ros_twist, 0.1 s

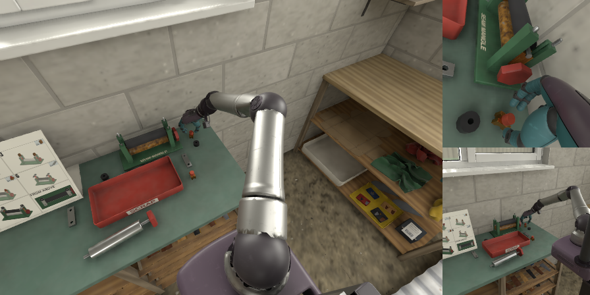R 716 -95 46, 15 -3 -99, 51 86 5, 34, tips 15 23 124, 24 72 125, 7 73 125, -10 41 58, -22 40 52. Base. Camera 11 116 803, 55 -30 -78, -47 -88 0

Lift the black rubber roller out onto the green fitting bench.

twist: {linear: {x: -0.005, y: -0.006, z: 0.161}, angular: {x: 0.00, y: 0.00, z: 0.00}}
gripper: {position: 0.056}
thumb: {thumb_x: 0.000, thumb_y: 0.000, thumb_z: 0.000}
index: {index_x: 0.000, index_y: 0.000, index_z: 0.000}
middle: {middle_x: 0.000, middle_y: 0.000, middle_z: 0.000}
ring: {ring_x: 0.000, ring_y: 0.000, ring_z: 0.000}
little: {little_x: -0.009, little_y: -0.001, little_z: -0.010}
cmd_vel: {linear: {x: 0.000, y: 0.000}, angular: {z: 0.00}}
